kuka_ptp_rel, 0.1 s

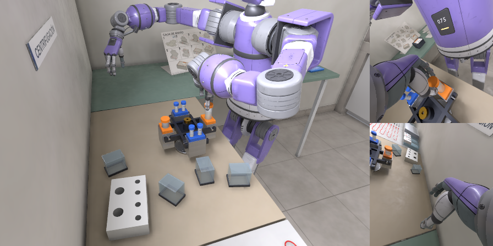R joints 118 89 -108 94 114 -60 -42, 409 -432 252, 0 0 -100, 76 64 0, 81, tips 15 -1 125, 24 95 126, 6 95 125, -10 40 66. L joints 95 33 -96 128 108 -60 -46, 202 -8 195, -3 4 -100, 70 72 1, 28, tips 14 -26 124, 24 -69 125, 6 -68 125, -10 -43 56. Torso joints 526. Base. Camera 733 610 657, -46 -68 -56, -83 56 0

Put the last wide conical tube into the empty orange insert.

R: PTP_REL {A1 -0.11, A2 -0.08, A3 -0.11, A4 -0.11, A5 0.07, A6 0.09, A7 -0.10}
L: PTP_REL {A1 -0.95, A2 -0.14, A3 -0.75, A4 -0.55, A5 -1.00, A6 0.44, A7 -0.51}
L: GRIP(12.8)
